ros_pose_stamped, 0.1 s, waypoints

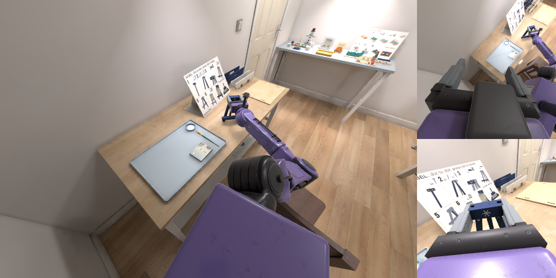R 333 -800 178, 61 -79 -6, -79 -62 0, 63. L 398 41 789, 44 -61 -65, -89 -39 -23, 94. Base. Head -60 48. Camera 89 -68 650, 33 -57 -75, -86 -50 0
right_pose: {position: {x: 0.3327, y: -0.7995, z: 0.1778}, orientation: {x: 0.655, y: -0.321, z: 0.615, w: 0.299}}
right_gripper: {position: 0.0632}
left_pose: {position: {x: 0.3984, y: 0.0407, z: 0.7894}, orientation: {x: 0.735, y: -0.536, z: 0.395, w: 0.129}}
left_gripper: {position: 0.0940}
base: {forward: 0.0000, left: 0.0000, turn_left: 0.000}
head: {pan: -1.044, tilt: 0.843}

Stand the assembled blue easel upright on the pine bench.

right_pose: {position: {x: 0.3141, y: -0.7694, z: 0.1731}, orientation: {x: 0.717, y: -0.352, z: 0.541, w: 0.263}}
right_gripper: {position: 0.0533}
left_pose: {position: {x: 0.3994, y: 0.0410, z: 0.7891}, orientation: {x: 0.735, y: -0.536, z: 0.395, w: 0.129}}
head: {pan: -1.034, tilt: 0.841}
